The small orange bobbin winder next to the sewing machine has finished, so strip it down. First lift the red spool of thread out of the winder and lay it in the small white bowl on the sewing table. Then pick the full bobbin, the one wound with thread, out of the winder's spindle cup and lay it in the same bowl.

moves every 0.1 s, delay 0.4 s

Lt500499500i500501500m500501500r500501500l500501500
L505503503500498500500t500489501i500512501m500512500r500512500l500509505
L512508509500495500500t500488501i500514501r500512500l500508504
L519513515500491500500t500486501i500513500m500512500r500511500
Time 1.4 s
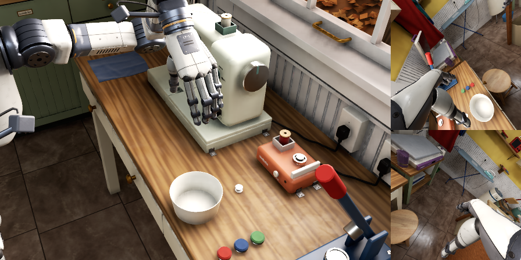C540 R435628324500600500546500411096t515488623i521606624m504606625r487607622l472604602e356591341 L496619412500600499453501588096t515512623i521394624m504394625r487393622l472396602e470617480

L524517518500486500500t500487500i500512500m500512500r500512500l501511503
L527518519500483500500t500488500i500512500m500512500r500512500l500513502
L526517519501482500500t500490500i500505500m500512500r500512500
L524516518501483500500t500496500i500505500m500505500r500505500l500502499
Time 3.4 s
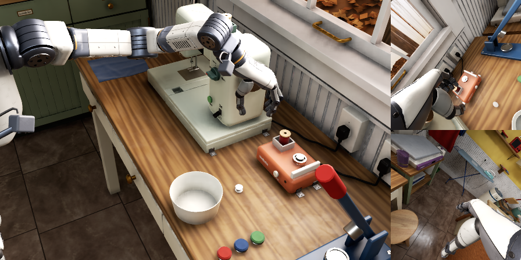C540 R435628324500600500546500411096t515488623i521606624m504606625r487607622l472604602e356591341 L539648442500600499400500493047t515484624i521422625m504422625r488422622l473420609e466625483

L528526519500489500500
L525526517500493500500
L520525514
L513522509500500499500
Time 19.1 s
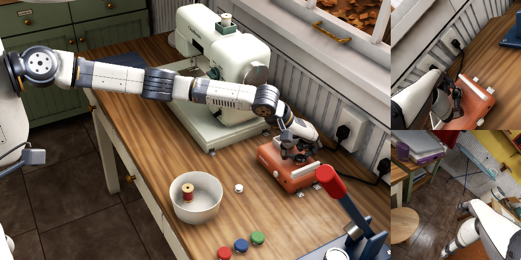C540 R435643324500600500546500411096t515488623i521606624m504606625r487607622l472604602e355606341 L570687444504600501402504483013t517474607i517433608m506457574r490460566l479461560e478638456

Lt500498500i501505500
Li500501500
Lt500501499i500502499m500500499l500500499
Lt500499498i500503498m500500497r500500497l500500497
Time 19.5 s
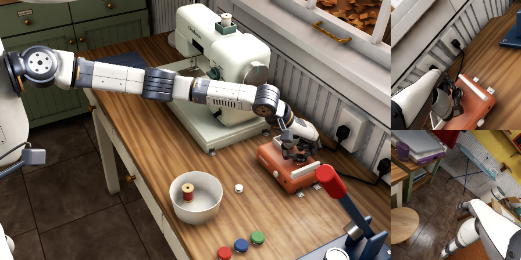C540 R435643324500600500546500411096t515488623i521606624m504606625r487607622l472604602e355606341 L570687444504600501402504482007t518469607i518437608m506457574r490460566l479461560e478638455

Ll501500497
Lt501496499i501504499m500500497r500500497
Lm500500497r500500497l501499498
Lt500497499m500500497r500500497l500500498
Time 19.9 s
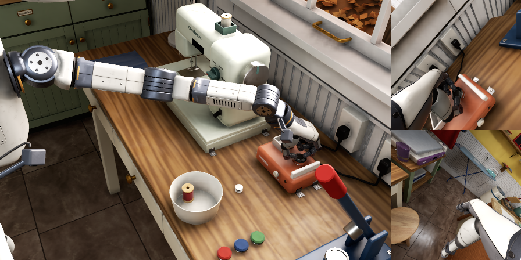C540 R435643324500600500546500411096t515488623i521606624m504606625r487607622l472604602e355606341 L570687444504600501402504483007t518470606i518438608m506457573r490460566l479461559e478638455

Lm500500497r500500497l500500498
L500498500m500500497r500499497l500500498
L500494500
L500489500i500505498m500499498l500499499
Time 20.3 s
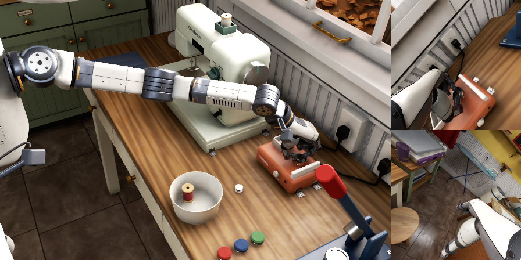C540 R435643324500600500546500411096t515488623i521606624m504606625r487607622l472604602e355606341 L570687444504600501402504483006t518469606i518439608m506457569r490460561l479460555e478638455

L500485500r499499499l500499499
L496481498
L490478496500501500500
L482483493501502500500e495487531
